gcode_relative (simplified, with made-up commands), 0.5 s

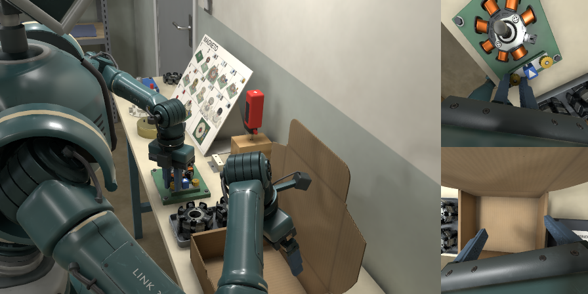R 417 -178 149, 36 10 -93, 26 -97 0, 110. L 324 227 46, 1 0 -100, 70 -72 1, 20. Base. Camera 95 -741 720, 30 82 -49, 94 -33 3

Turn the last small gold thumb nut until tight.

T2 G91 G1 X-0.5 Y5.0 Z0.1 A0.9 B0.3 C-60.4 S15.4
